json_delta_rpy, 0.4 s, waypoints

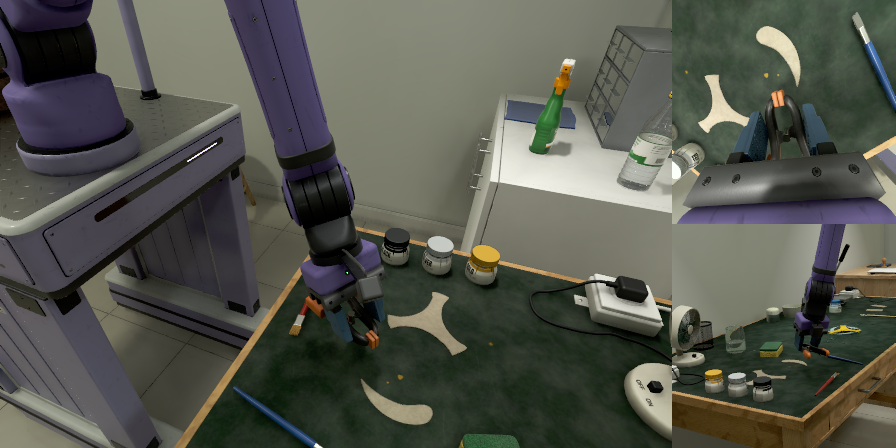R 808 -173 88, 36 -14 -92, -57 -81 -10, 45. Camera 904 -516 505, -29 76 -58, 93 36 1

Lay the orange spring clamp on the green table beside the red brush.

{"arm": {"position": {"x": -34.4, "y": -41.3, "z": -16.2}, "rotation": {"roll": -0.3, "pitch": 0.2, "yaw": 27.1}, "grip": 0.37}}
